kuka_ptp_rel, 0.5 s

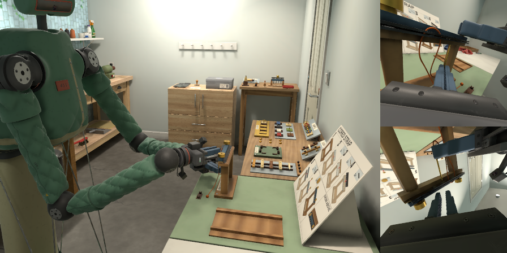R joints 9 -7 -2 115 -126 55 132, 781 -33 165, 71 71 0, -71 71 0, 12. L joints 20 26 -39 107 -141 14 -5, 788 -9 75, 71 -71 0, -71 -71 0, 2. Torso joints 762. Base. Camera 960 -1217 597, -22 94 -27, 97 23 1

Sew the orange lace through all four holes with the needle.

R: PTP_REL {A1 1.15, A2 -0.28, A3 -0.74, A4 -1.48, A5 -0.65, A6 -0.80, A7 0.17}
L: PTP_REL {A1 0.55, A2 -0.12, A3 -0.12, A4 -0.41, A5 0.27, A6 0.07, A7 -0.07}
L: GRIP(0.0)
